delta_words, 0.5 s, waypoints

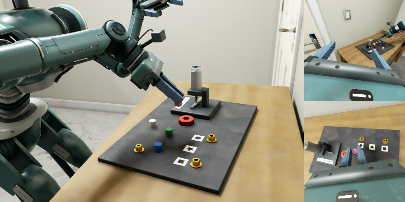R 47 267 657, 70 70 -9, -13 0 -99, 17. L 56 112 1181, 53 8 -84, -83 26 -50, 110. Base. Camera 380, -2 39 92, 100 6 0

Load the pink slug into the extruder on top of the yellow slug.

R right 27 up 54 away 110 ccw 12 close 3 L right 0
